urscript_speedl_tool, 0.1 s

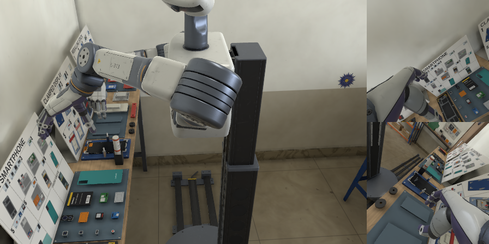R -374 814 1327, -1 100 -2, 6 -2 -100, 52, tips 15 13 124, 24 80 125, 6 81 125, -10 40 66, -21 39 60. L -302 503 737, 0 100 0, 100 0 2, 96, tips 15 12 123, 21 -106 124, 4 -106 125, -13 -107 122, -28 -104 102. Base. Camera 902, -1 55 84, 100 2 0

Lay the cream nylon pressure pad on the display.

speedl(in_tool([0.011, -0.241, 0.008, 0.02, 0.00, 0.00]), a=5) # right
rq_move(117) # right
set_thumb([0.000, 0.000, 0.000]) # right
set_index([0.000, 0.000, 0.000]) # right
set_middle([0.000, 0.000, 0.000]) # right
set_ring([0.000, 0.000, 0.000]) # right
set_little([0.000, 0.000, 0.000]) # right
speedl(in_tool([0.000, 0.000, 0.000, 0.00, 0.00, 0.00]), a=5) # left
rq_move(0) # left
set_thumb([0.000, 0.000, 0.000]) # left
set_index([0.000, 0.000, 0.000]) # left
set_middle([0.000, 0.000, 0.000]) # left
set_ring([0.000, 0.000, 0.000]) # left
set_little([0.000, 0.000, 0.000]) # left
set_base([0.000, 0.000, 0.00])
